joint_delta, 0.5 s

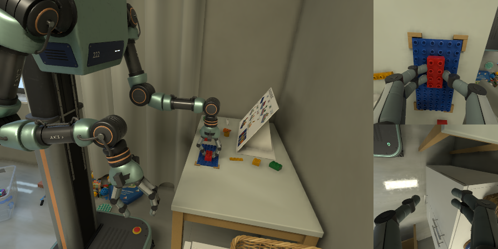R joints -30 8 130 0 -80 1, 333 -279 105, 34 -9 -94, 94 10 33, 62, tips 0 -40 146, 12 39 147, -12 39 147. L joints 11 -5 80 -5 -90 0, 487 204 28, 3 1 -100, -100 1 -3, 25, tips 0 20 144, 12 -22 146, -12 -22 146. Torso joints 760. Base. Camera 517 -716 569, -14 91 -40, 98 18 6

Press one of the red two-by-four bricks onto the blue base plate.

R499500501500501500500t500500500i500500500m500500500 L500498522498477493509t500504500i500495500m500495500 B500500500
